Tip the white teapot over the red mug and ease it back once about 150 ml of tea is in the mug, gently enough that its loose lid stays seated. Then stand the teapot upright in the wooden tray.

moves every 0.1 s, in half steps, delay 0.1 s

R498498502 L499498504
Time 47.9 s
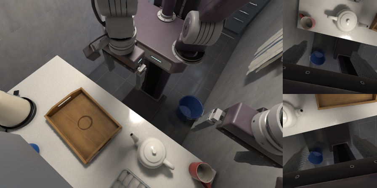C565 R492602313500600500419500558110e484515373 L553588259500600500419500558110e555513322

R494498503500502500500 L498500500500502500500
R488500502500504500500 L497506496500508502500
R476500501500506500500 L495514491502516502500
R464500499500510500500 L492524487503522504500
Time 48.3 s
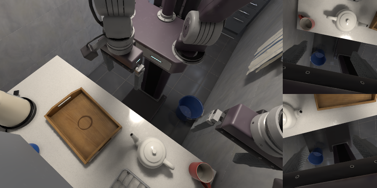C565 R490602313500600500420500560110e484515373 L553589258499600500421499561110e555513322

R447498499500516500500 L489532481503528506500
R432498501500520500500 L489538477503534508500
R422498504498524500500 L489540479503536508500
R416498507498526500500 L489542479503536508500
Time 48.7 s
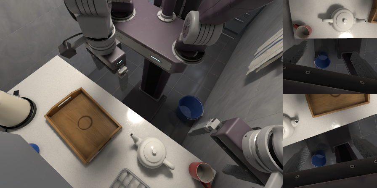C565 R478602312501600500428500569110e480515373 L551596253495600504436494577110e555517315

R413498513500526502500 L489544481501536508500
R412500518500526502500 L489544481501536508500
R414500521500526502500 L490544483501534508500
R415498525500526502500 L490546483501534510500
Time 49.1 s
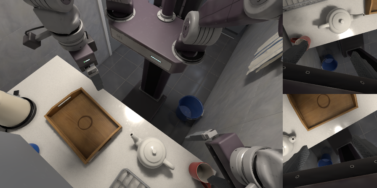C565 R460602314501600500442501582110e474515374 L549606249491599508459489591110e556523307

R415498529500528502500 L490548485499536510500
R418498533500528502500 L492550487499536510500
R418500537500526502500 L492550487497534510500
R421500541500526502500 L492550487497534510500
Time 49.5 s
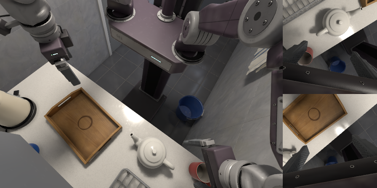C565 R443602320500600500459500591110e468515376 L547617245487598512484486598110e556530299

R423498544500526500500 L491550491497534510500
R424498548500526500500 L491552493498534512500
R426498552502526502500 L491554493498536512500
R429500556502526502500 L491554493496536513500
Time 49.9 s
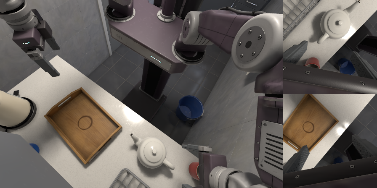C565 R427602329501600499477501597110e462515379 L546628242482597515511487599110e557538293

R431500557500526502500 L491556495496534513500
R433498561500528502500 L494556499496534513500
R438498565500528502500 L492556499496534513500
R442498568500526502500 L492558501494534513500
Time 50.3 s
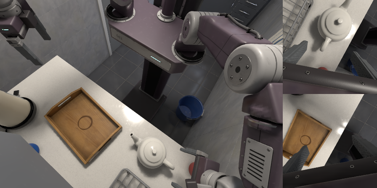C565 R413602340501600500497500600110e457515383 L544640241477596518537491593110e558547287

R446500568500524502500 L494554503493530511500
R452500567502524502500 L496544503493524511500
R459500560502522500500 L496532503495518509500
R468498551502518500500 L496520503497512504500
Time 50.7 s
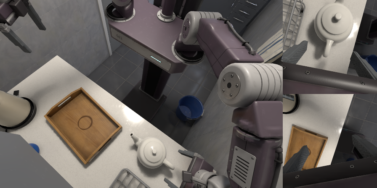C565 R402602354500600500515500599110e453515387 L543651241473594520555498583110e559556284

R479498537500512502500 L498510502498506502500
R485498526500508502500
R494498517
hold
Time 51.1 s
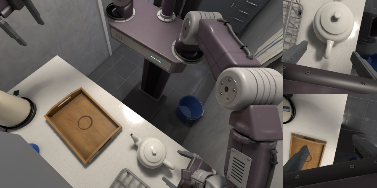C565 R397602360500600500523500597110e451515390 L542653241472594520559500581110e559558283

hold
R500500502
hold
hold
R500498502 L501498504
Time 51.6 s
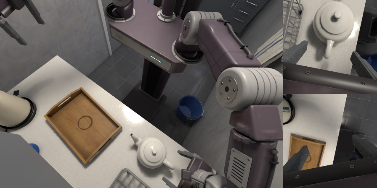C565 R397602361500600500523500597110e451515390 L542653241472594520558500581110e559558283

R501498504 L501496506
hold
R501498504
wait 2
L501500504500500500460
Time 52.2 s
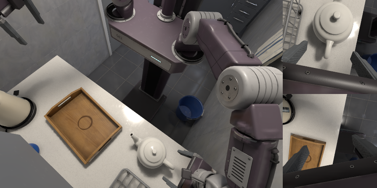C565 R397602361500600500523500597110e451515391 L542653241472594520558500581110e559558283

L499512504500500500460
L495526505500500500460
L493544505500500500483
L493560507
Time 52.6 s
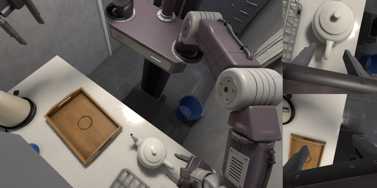C565 R397602361500600500523500597110e451515391 L542656242472594520559500581070e559559283

L493566507
L495564507
L495556507
L495544507
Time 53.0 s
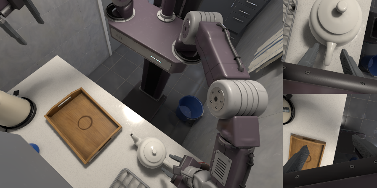C565 R397602361500600500523500597110e451515390 L540669243472594521559499581054e558568281

L497530504
L498518502
L500508502
hold
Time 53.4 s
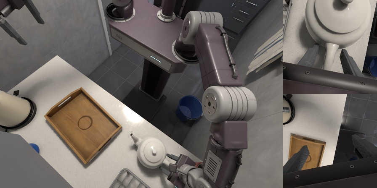C565 R397602361500600500523500597110e451515391 L539677243472594521558500581054e558574280

hold
L500498502500500500460
L500498502500500500460
L500498502500500500460
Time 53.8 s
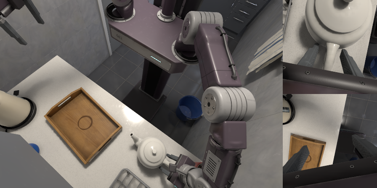C565 R397602361500600500523500597110e451515390 L539677243472594520558500581054e558574280

L500498502498500500460
L499498504500500500482
hold
hold
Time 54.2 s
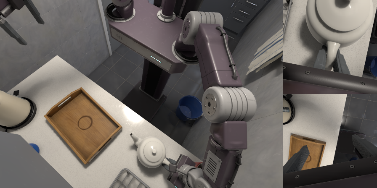C565 R398602361500600500523500597110e451515390 L540677243472594520558500581017e558574280

hold
L499492504
L499486504
L499474504
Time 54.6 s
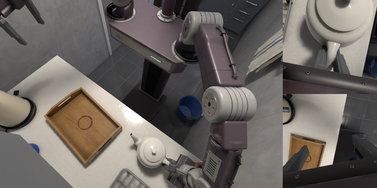C565 R397602361500600500523500597110e451515390 L540677243473594520558500581017e558574280

L501464504
L499460506
L501458506
L501470506
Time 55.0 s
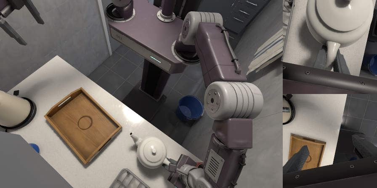C565 R397602361500600500523500597110e451515391 L539672243474595519559500581017e557568281

hold
hold
hold
L499490506505500507500
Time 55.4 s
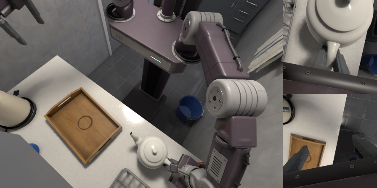C565 R397602361500600500523500597110e451515391 L540670243474595519558500581017e557566281

L499490506
L499492506503500508500
L499492506
hold
